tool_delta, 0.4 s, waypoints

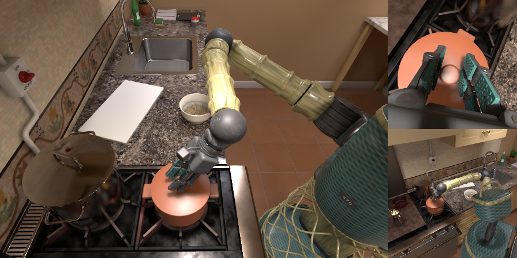R -41 563 332, -56 82 -14, -24 1 97, 32. Base. Camera 1638, 1 72 69, 100 -1 0

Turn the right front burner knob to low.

R498501504500499500519 B500500500
